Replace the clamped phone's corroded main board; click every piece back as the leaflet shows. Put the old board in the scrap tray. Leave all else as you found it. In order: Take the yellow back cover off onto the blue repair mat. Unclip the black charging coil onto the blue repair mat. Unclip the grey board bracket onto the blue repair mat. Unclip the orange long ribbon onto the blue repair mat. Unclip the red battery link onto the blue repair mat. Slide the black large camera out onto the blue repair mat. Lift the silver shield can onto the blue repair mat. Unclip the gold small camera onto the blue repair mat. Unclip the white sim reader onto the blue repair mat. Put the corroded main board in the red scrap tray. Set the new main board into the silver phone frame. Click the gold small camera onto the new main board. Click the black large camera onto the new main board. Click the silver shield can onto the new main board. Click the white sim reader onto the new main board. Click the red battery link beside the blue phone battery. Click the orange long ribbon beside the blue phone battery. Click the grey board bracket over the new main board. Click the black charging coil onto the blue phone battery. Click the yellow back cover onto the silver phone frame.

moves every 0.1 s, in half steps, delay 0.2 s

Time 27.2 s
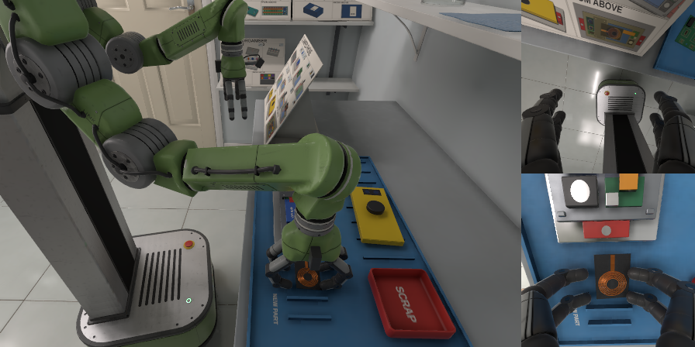C537 R516613323500600500600500497049t519468631i518533631m482533630r482468630e445561351 L477582453500600500519500402126t518574647i518426647m482426647r482574647e405545458

Ri500499500
hold
hold
hold
R498496501r500499500
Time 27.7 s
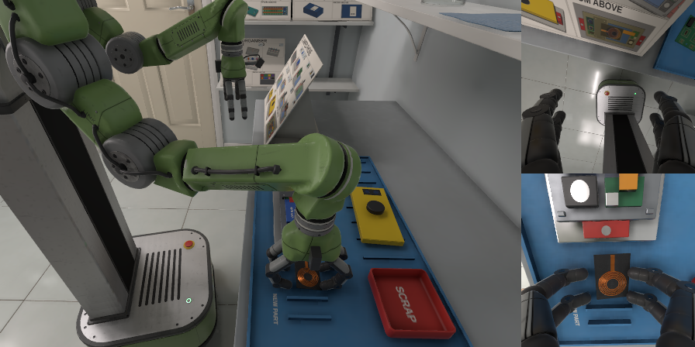C537 R516613323500600500600500497049t519467632i518533631m482533631r482468631e445561351 L477582453500600500519500402126t518574647i518426647m482426647r482574647e405545458

R498494501
R498486501
R498482501
R498486501
R498494501
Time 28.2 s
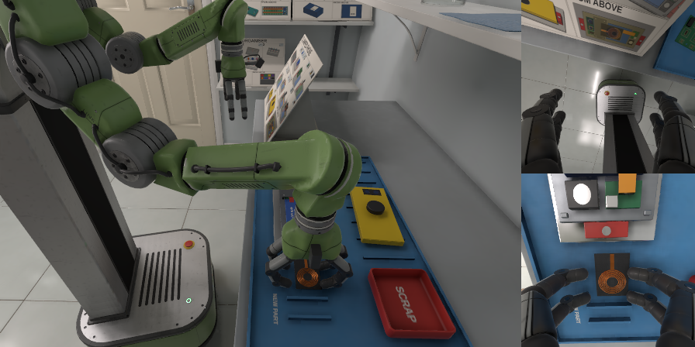C537 R516612323500600500600500497049t519467632i518533631m482533631r482468631e445561351 L477582453500600500519500402126t518574647i518426647m482426647r482574647e405545458

hold
hold
R500488504500496500500t500505499i500495500m500495500r500505500
R501478513497488499500
R507470530496472500500
R512470550496458500500t500502499i500499499m500498499r500501499
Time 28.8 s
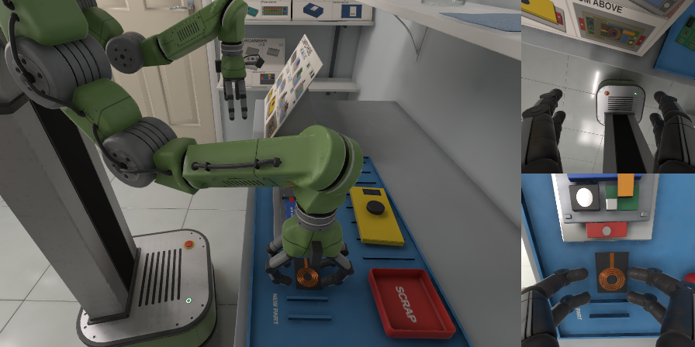C537 R516610323500600500600500497049t519468631i518533631m482533631r482468631e445561351 L477582453500600500519500402126t518574647i518426647m482426647r482574647e405545458

R518468569493440499500t500501500i500499500r500501500
R520470583490428498500
R521474589491422495500i500499500
R522478591490420493500
R523482590492418493500
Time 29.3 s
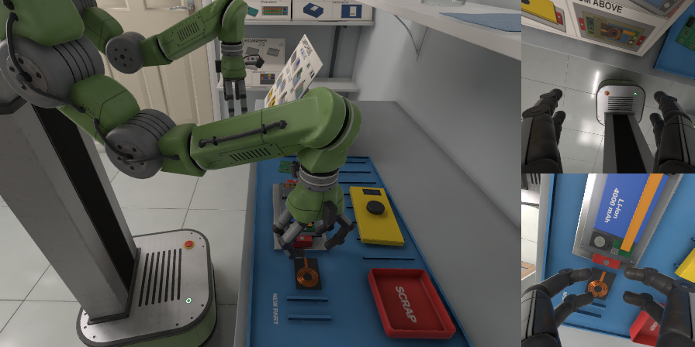C537 R519603334502600495595500533039t519473630i518528631m482528630r482472630e445559355 L477582453500600500519500402126t518574647i518426647m482426647r482574647e405545458

R523484590494418492500
R523486589496420491500
R521490585498424490500
R517496571499436492500
R514500555499448494500
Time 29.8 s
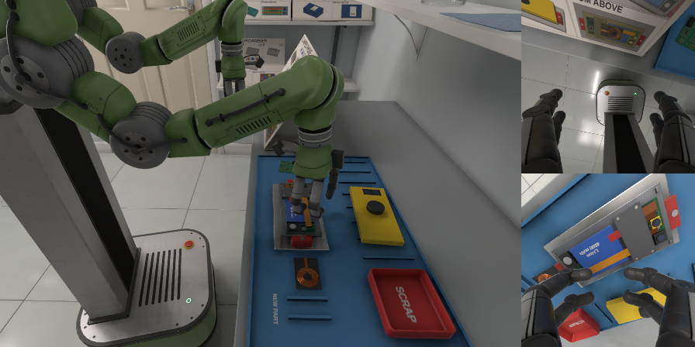C537 R526598359514599493544500590039t519473631i518528631m482528630r482473631e444558361 L477582453500600500519500402126t518574647i518426647m482426647r482574647e405545457

R508504538500464496500
R505508522500480496500
R500506509501492497500
hold
R497498499
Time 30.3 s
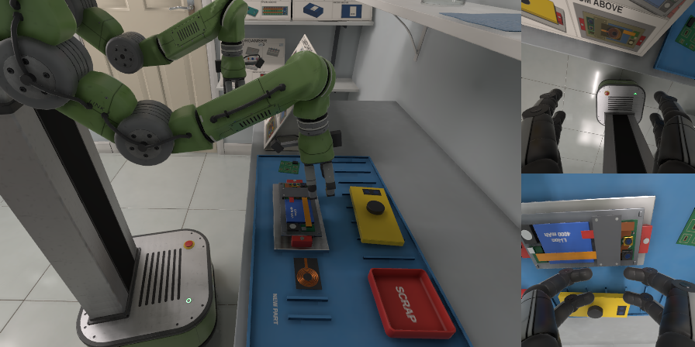C537 R530598373520598498504501600039t519473631i518528631m482528630r482473631e444559364 L477582453500600500519500402126t518574647i518426647m482426647r482574647e405545458

hold
R500500500
R500506500
R499514498
R497516499
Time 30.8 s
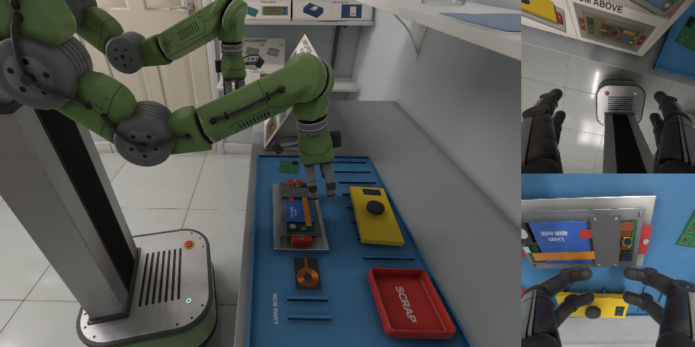C537 R530599373521598499503500600039t519473631i518528631m482528630r482473631e444559364 L477582453500600500519500402126t518574647i518426647m482426647r482574647e405545458

R497512499
R498508501
R498506501
R498504501
hold
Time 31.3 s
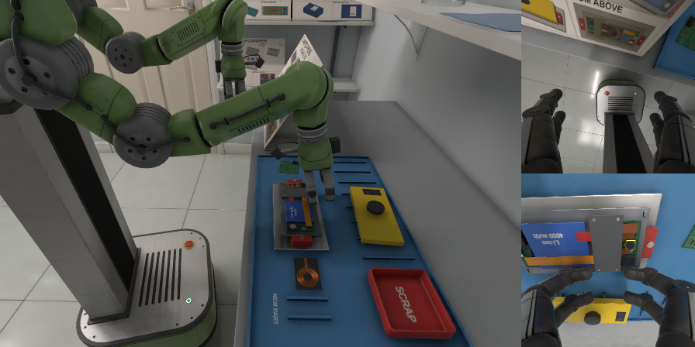C537 R530602373521598499503500600039t519473631i518528631m482528630r482473631e443560364 L477582453500600500519500402126t518574647i518426647m482426647r482574647e405545458

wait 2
Rt500505500i500494500m500495500r500506500
Rt500511500i500489500m500489500r500511500
Rt500511500i500488500m500488500r500512500
Rt500503500i500495500m500493500r500505500
Rt500496498i500499498m500495500r500504499
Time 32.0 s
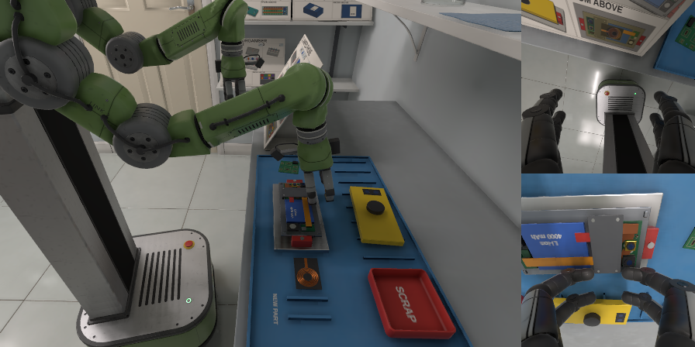C537 R530603373521598499503500600030t519477631i518523631m482524630r482477631e443560364 L477582453500600500519500402126t518574647i518426647m482426647r482574647e405545458

Rt500499497i500494496m500498499r500503498
Rt500504496i500489494m500493496r500508495
Rt500511496i500483493m500487493r500514493
Ri500483493
R497498499t500513495i500482492m500491496r500509496
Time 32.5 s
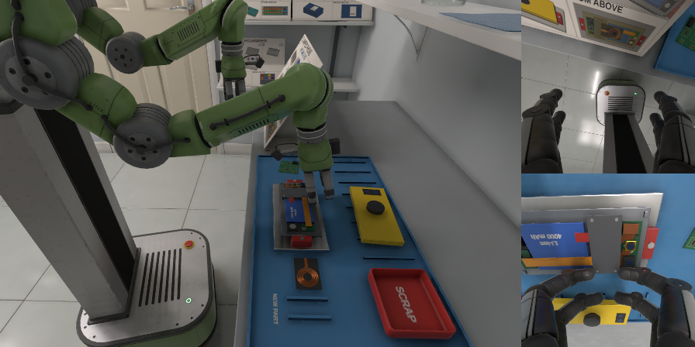C537 R530603373521598499503500600029t519476630i518521630m482515629r482486629e443560364 L477583453500600500519500402126t518574647i518426647m482426647r482574647e405545458

Ri500481491m500495498r500505498
Rr500505498
hold
hold
R498496501
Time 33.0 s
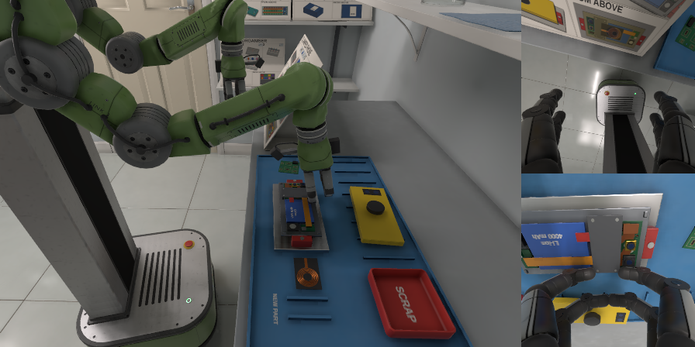C537 R530603373521598499503500600028t519477632i518521632m482507626r482494626e443560364 L477582453500600500519500402126t518574647i518426647m482426647r482574647e405545458

R498492501
R500486500t500511494i500483491m500496498r500504498
R496482495500502500500i500484492m500497499r500503499
R492478488500508500500t500510494i500485492m500498499r500502499
R486480474500520500500t500510495i500485493r500502500
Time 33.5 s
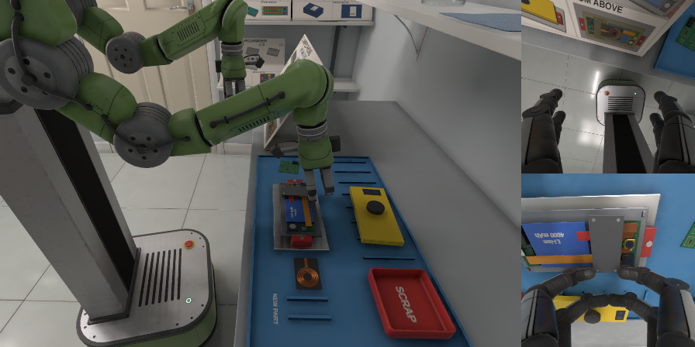C537 R530601373521598499503500600028t519477632i518520632m482507626r482494626e443560364 L477582453500600500519500402126t518574647i518426647m482426647r482574647e405545458

R478482457502532499500t499509495i500486493m500499500r500501500
R467488438500546500500
R461494423500558500500
R457498414500566500500i500487494m500499500
R456502412498568501500t501508496r500501500
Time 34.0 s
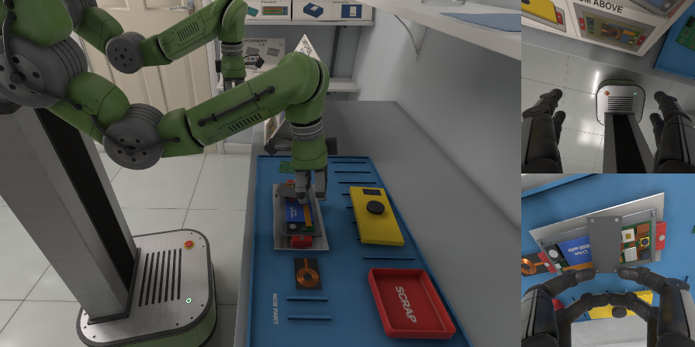C537 R525597362520598494529500596028t518477632i518520632m482507627r482494627e440559362 L477582453500600500519500402126t518574647i518426647m482426647r482574647e405545458

R456506412498568501500
R455510411498568501500r500500499
R455514411498568501500
R456516412498566501500i500488494m500500499r500500499
R456518412500566500500i500487494
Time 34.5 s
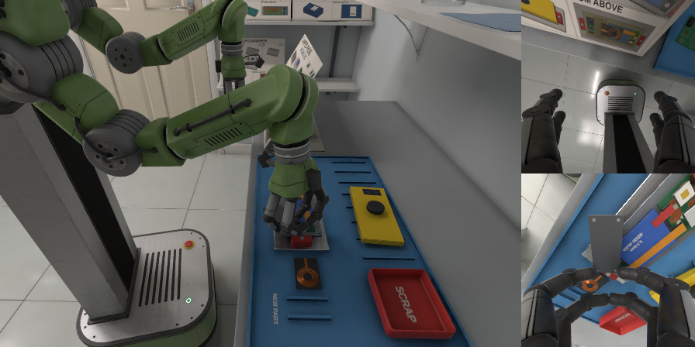C537 R514598339514598484578499563028t519477632i518520632m482507627r482494627e433561359 L477582453500600500519500402126t518574647i518426647m482426647r482574647e405545458

R457522414500566500500r500501500
R460524421498560501500t500509495i500486493m500498499r500502499
R468526433498550501500i500485493r500503499
R476526452498536501500
R484524470498522501500t499510495
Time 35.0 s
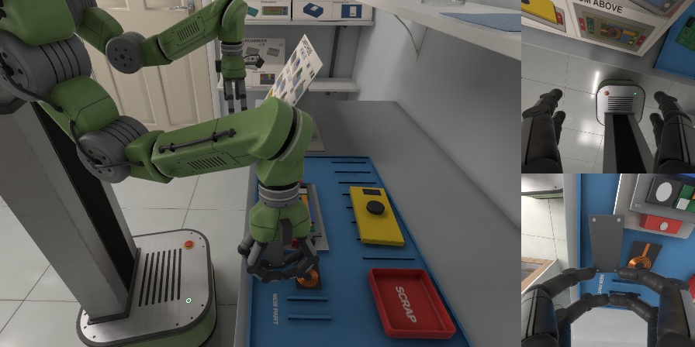C537 R503604318503598479599499512028t519477632i518520632m482508627r482494627e431563357 L477582453500600500519500402126t518574647i518426647m482426647r482574647e405545457

R492518486498512501500
R496514495
R498510501
R498506501
Rt501509496i500486493r500501500
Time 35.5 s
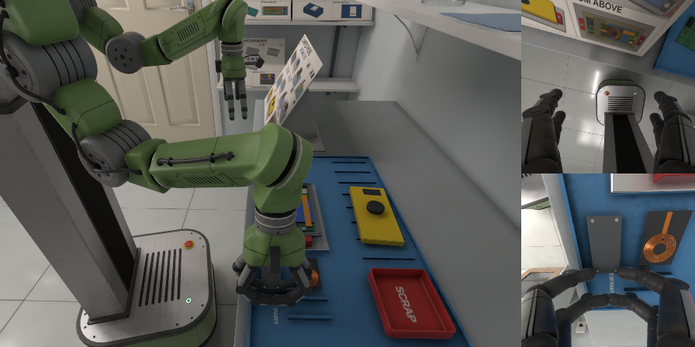C537 R501610312499598479600500497028t518477632i518520632m482507627r482494626e432564356 L477582453500600500519500402126t518574647i518426647m482426647r482574647e405545457

hold
hold
Rt500505498i500493497m500499500
Rt499500500i500499500m500499500r500500499
Rt500499500i500501500m500501500r500499500
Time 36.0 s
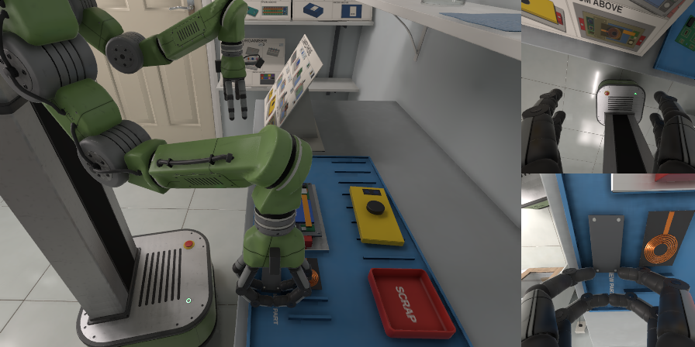C537 R501610312500598479600500497028t519477632i518520632m482507627r482494627e432565356 L477582453500600500519500402126t518574647i518426647m482426647r482574647e405545457

Rt500498500i500502500m500502500r500498500
Rt500497500i500503500m500503500r500498500
Rt499496500i500504500m500503500r500497500
Rt500494500i500508500m500513502r500486502
Rt500496499i500507499m500516503r500483503
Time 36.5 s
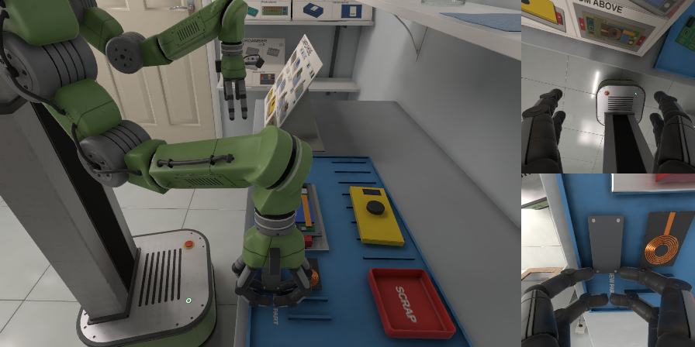C537 R501610312499598479600500497032t519474632i518522632m482510627r482492627e432565356 L477582453500600500519500402126t518574647i518426647m482426647r482574647e405545457

Rt500499499i500504499r500484503
Rt500502499i500500499m500509502
Rr500495501
hold
hold
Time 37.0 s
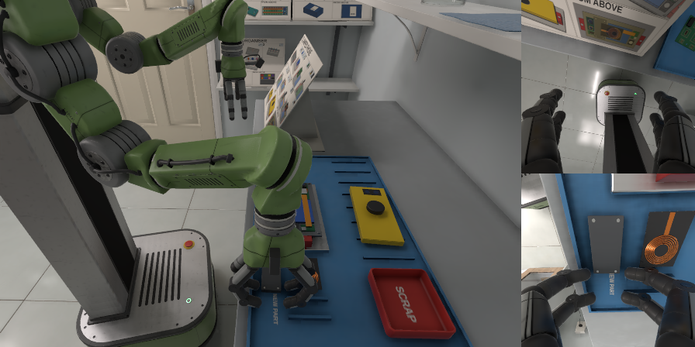C537 R501610312499598479600500497041t518471631i518529631m482526630r482474630e432565356 L477582453500600500519500402126t518574647i518426647m482426647r482574647e405545457

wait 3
R498498501
R498496501
R498490501
R498482501
R498482501
hold
hold
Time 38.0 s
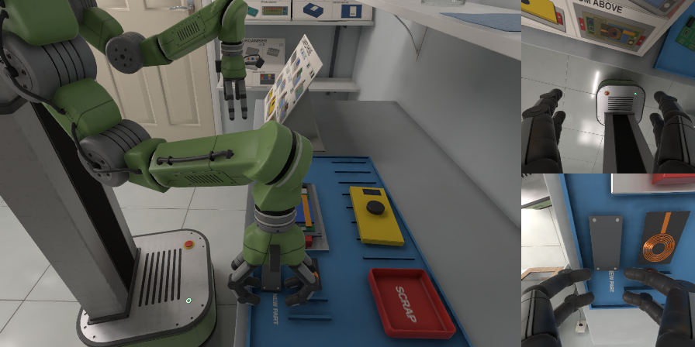C537 R501608312500598479600500497040t518472631i518528631m482527631r482473630e432564356 L477582453500600500519500402126t518574647i518426647m482426647r482574647e405545457

hold
R502490510t500507500i500494500m500494500r500505500
R508482523t500512500i500488500m500489500r500511500
R516478541t500503499i500497499m500497499r500502499
R523478560t500503498i500494497m500494497r500506497
R532476580t500499500i500497500m500497500r500503500
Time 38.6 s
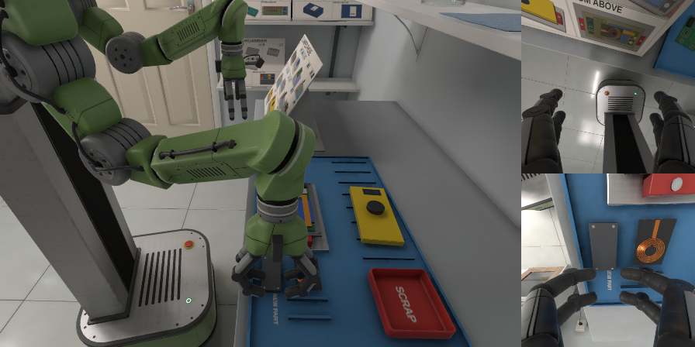C537 R502605315500598479600500497025t518480631i518521631m482521631r482479631e433564356 L477582453500600500519500402126t518574647i518426647m482426647r482574647e405545457

R538476593i500496501m500496501
R541478600t500502501i500497501r500503502
R544480601t500504501
R543484599t500503499i500495498m500495498r500505498
R538488595t500501500i500499500m500499500r500501500
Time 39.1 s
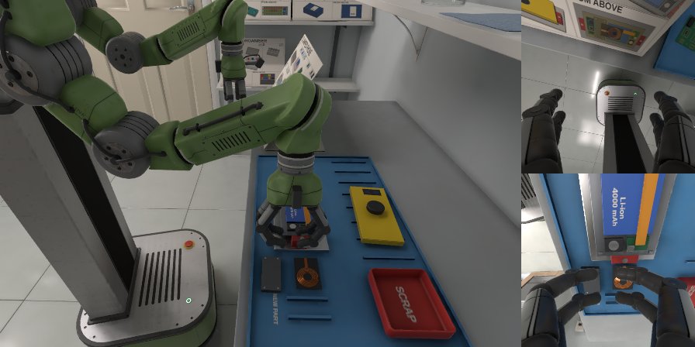C537 R511600337499598478600500497020t518481630i518517631m482517631r482483630e437562358 L477582453500600500519500402126t518574647i518426647m482426647r482574647e405545457

R533492582t500501499i500497499m500497499r500503499
R527496565t500501501i500502501m500502501r500499501
R518502545
R510506526
R503506512
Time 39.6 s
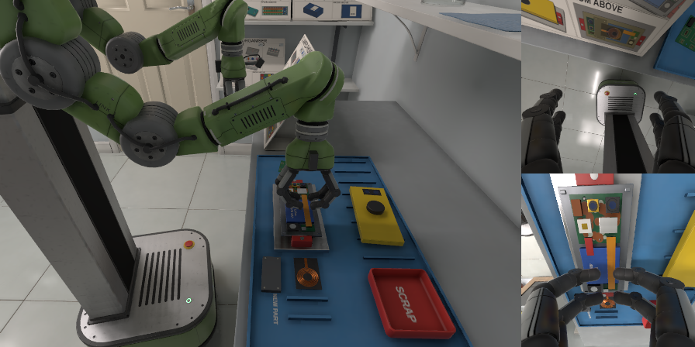C537 R520598358499598478600500497015t518484630i518515630m482515630r482485630e446559363 L477582453500600500519500402126t518574647i518426647m482426647r482574647e405545457

hold
hold
hold
R497506499
R499514498500498500500
R500516500
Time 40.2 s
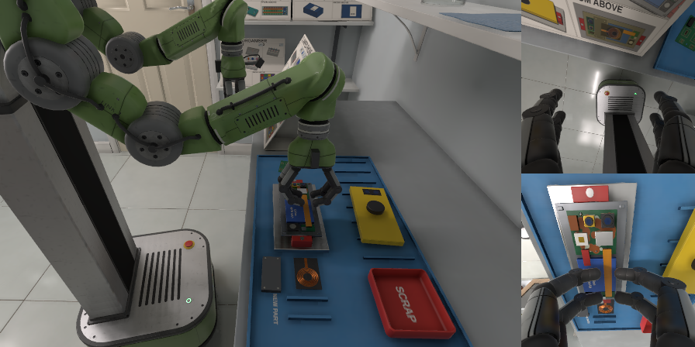C537 R521599360500598479600500497016t518484631i518516630m482516631r482485630e448559364 L477582453500600500519500402126t518574647i518426647m482426647r482574647e405545458

R498514501
R498510501
R498506501
hold
hold
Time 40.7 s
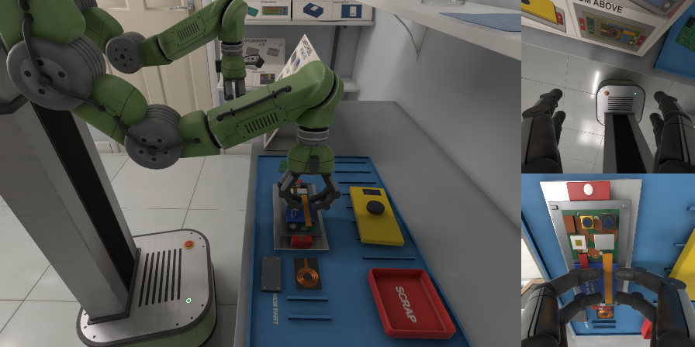C537 R521603360499598479600500498016t518484631i518516630m482516631r482485630e447561364 L477582453500600500519500402126t518574647i518426647m482426647r482574647e405545458

hold
Rt500505500i500495500m500495500r500505500
hold
Ri500495500m500495500
Rt500503500i500495500m500495500r500505500
Rt500498500i500495500m500495500r500505500
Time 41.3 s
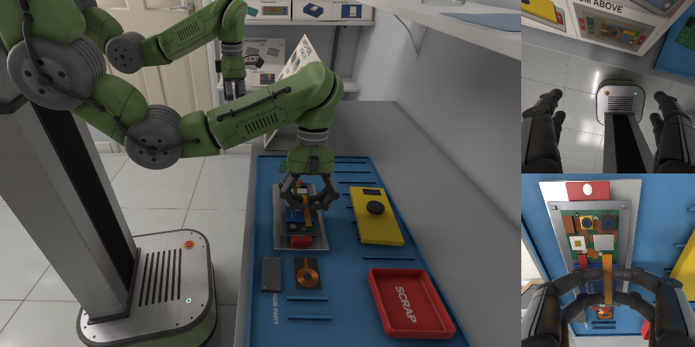C537 R521603360500598479600500498008t518488630i518512630m482512631r482488630e447561364 L477582453500600500519500402126t518574647i518426647m482426647r482574647e405545457

Ri500500499m500495500r500505500
Ri500500499m500495500r500505500
Rt500505497i500493496m500494496r500506496
R497500499t500510495i500486492m500488491r500512491
Rt500512494i500483490m500485489r500514489
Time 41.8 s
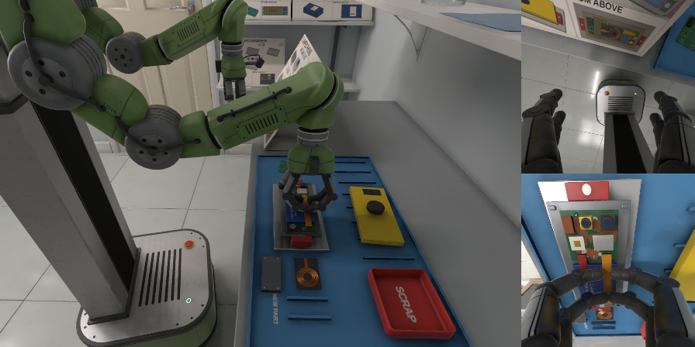C537 R521603360500598479600500498007t518488630i518511630m482507631r482494631e447561364 L477582453500600500519500402126t518574647i518426647m482426647r482574647e405545458

Rt500512493i500482488m500485489r500515489
Rt500513492i500480487m500484489r500515489
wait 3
R497498499
R497496499
hold
R499494498
R499492498
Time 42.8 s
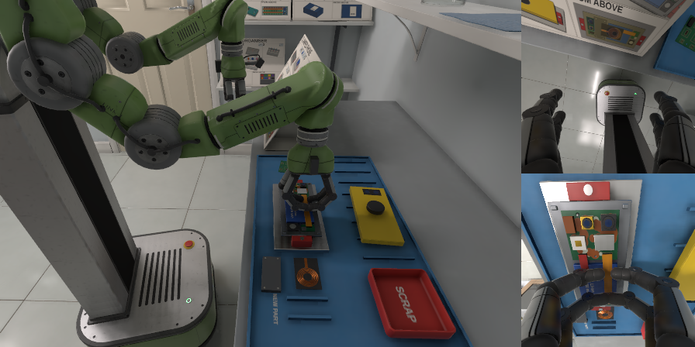C537 R521603360500598479600500498006t518489630i518511631m482505629r482495629e447561364 L477583453500600500519500402126t518574647i518426647m482426647r482574647e405545458

R497492499
R500494500
R500492500
R499488498
R500484489
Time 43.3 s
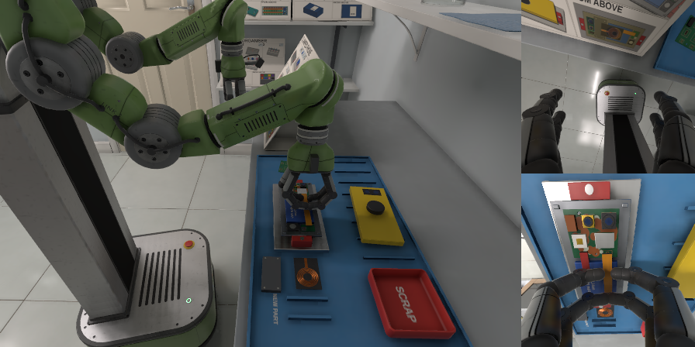C537 R521602360500598479600500498006t518489631i518511631m482505629r482495629e447560364 L477582453500600500519500402126t518574647i518426647m482426647r482574647e405545458

R504484476
R510484454
R513488432
R518494413
R521502401
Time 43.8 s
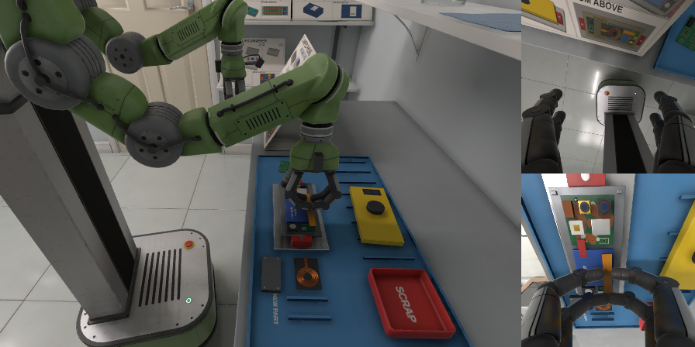C537 R522599355500598479600500498006t518489631i518511631m482505629r482495629e449559363 L477582453500600500519500402126t518574647i518426647m482426647r482574647e405545457

R523512395
R523524400
R517536417
R511544442
R506540469
